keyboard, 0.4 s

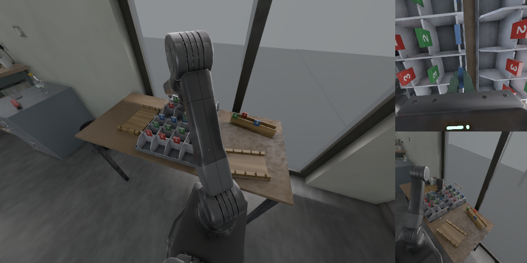R -76 554 655, 0 100 1, 32 -1 95, 10. Base. Head 19 46. Camera 690, 0 72 69, 100 0 0

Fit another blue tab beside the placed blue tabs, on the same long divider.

> f3 x10
